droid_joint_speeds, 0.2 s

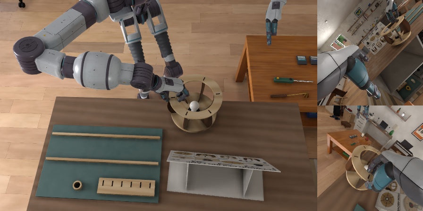R joints 136 62 -104 122 107 -48 -19, 604 -133 204, 1 3 -100, 29 96 4, 31, tips 21 33 153, 34 84 154, 9 85 154. L joints 112 113 -82 134 108 -33 -32, 501 435 235, 37 -7 -93, -70 63 -32, 83, tips 21 14 152, 22 -125 154, 8 -54 93. Torso joints 392. Base. Camera 1276 -447 1394, -48 17 -86, 40 91 -4

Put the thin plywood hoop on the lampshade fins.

[-0.01, -0.01, 0.00, 0.00, -0.01, 0.01, 0.00, 0.87, 0.000, 0.000, 0.000, 0.000, 0.000, 0.000, 0.000, 0.000, 0.000, 0.00, 0.00, 0.00, 0.00, 0.00, 0.00, 0.00, 0.30, 0.000, 0.000, 0.000, 0.000, 0.000, 0.000, 0.000, 0.000, 0.000, 0.000, 0.000, 0.000, 0.00]
